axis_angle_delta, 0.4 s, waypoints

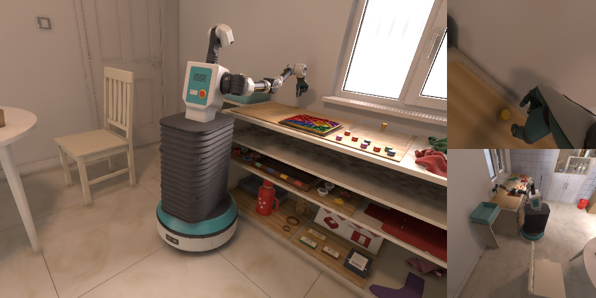R 770 -394 921, 1 0 -100, 98 -18 1, 24, tips 15 20 124, 15 74 125, 6 43 74, -10 41 66, -21 39 59. Base. Camera -1127 -733 1215, 82 41 -40, 48 -88 7

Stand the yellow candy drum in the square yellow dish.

position: 2.0 0.0 -7.4; rotation: -0.07 -0.08 -0.99 5.3; gripper: 2.4; thumb: 0.0 0.0 0.0; index: 0.0 0.0 0.0; middle: 0.0 0.0 0.0; little: 0.0 0.0 0.0
base: 0.0 0.0 0.0
